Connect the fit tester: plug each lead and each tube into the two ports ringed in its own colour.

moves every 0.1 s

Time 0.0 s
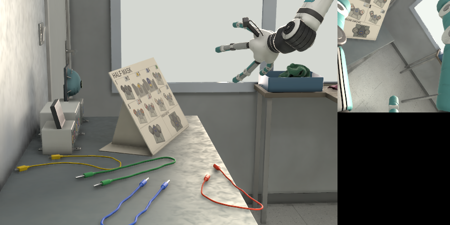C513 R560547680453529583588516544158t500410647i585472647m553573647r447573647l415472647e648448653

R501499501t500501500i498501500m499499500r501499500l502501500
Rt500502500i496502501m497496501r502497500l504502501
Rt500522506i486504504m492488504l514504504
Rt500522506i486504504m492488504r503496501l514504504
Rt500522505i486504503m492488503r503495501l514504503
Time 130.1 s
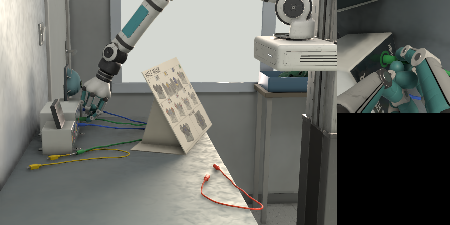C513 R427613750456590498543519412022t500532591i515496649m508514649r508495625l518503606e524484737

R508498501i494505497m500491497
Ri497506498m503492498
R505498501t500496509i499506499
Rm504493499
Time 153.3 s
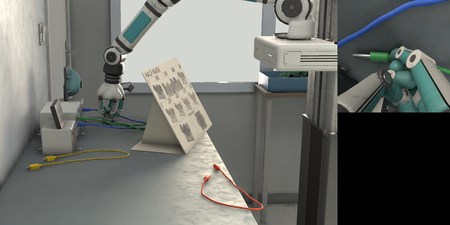C513 R445622772487599507483504402017t500532591i510493648m503508650r508495625l518503606e524490745

Rm509501501
Ri507501501m511499501
Ri507501501m511499501
Ri507503500m510500501
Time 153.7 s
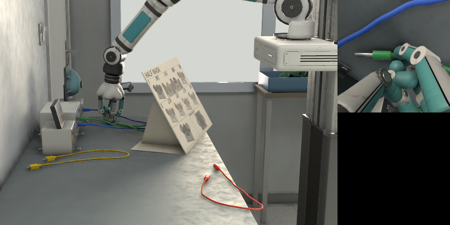C513 R444622772487599507483504402019t500531591i516493649m509508651r508495625l518503606e524490745

Rt500497509i508504500m507502501
Ri508506500m504505501
Ri508506500m500507501
Rt500497509i506501500m497510501
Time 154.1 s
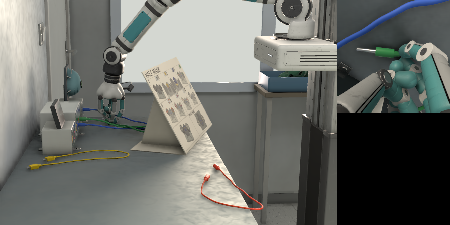C513 R445622772487599507483504402022t500531590i523496649m512510650r508495625l518503606e524490745

Ri500498499m495511501
Ri496496498m496511500
Rt500496510m498509500
Rm503505500
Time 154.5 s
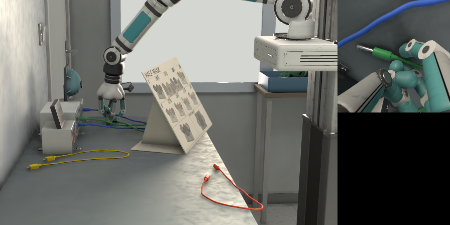C513 R445622772487599507483504402024t500531591i523494647m505518649r508495625l518503606e524490745

Rm508501500
Rt500497509m511499500
Rm511499500
Rm511499500
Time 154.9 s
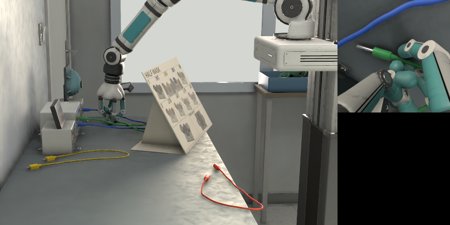C513 R445622771487599507483504402026t500531590i522493647m512518649r508495625l518503606e524490745

Rt500496509m510500499
Rm507502499
Rm502506499
Rt500497510m495505499
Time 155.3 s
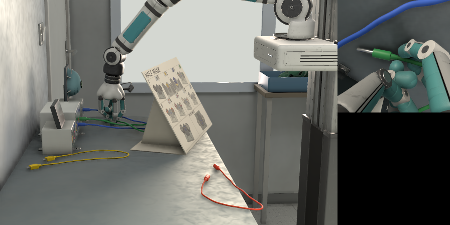C513 R445622772487599507483504402030t500531590i522493647m521518647r508495625l518503606e524490745

Rm493501500
Rm494498500
hold
hold
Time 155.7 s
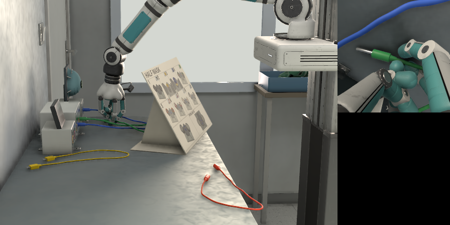C513 R445622772487599507483504402027t500531591i522493647m514519647r508495625l518503606e524490745

hold
Rt500496509
R501499500500501500500
R501499500500502500500
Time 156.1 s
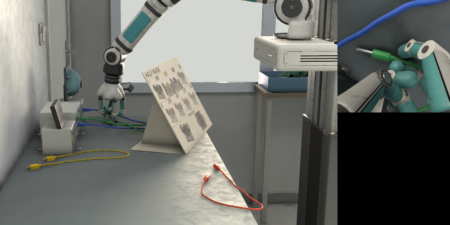C513 R445622772487599507482504402027t500531590i522493647m514518647r508495625l518503606e524490745

R500499501500504500500t500497510
R500499502500506501500
R500499503500509501500
R500499503501512501500
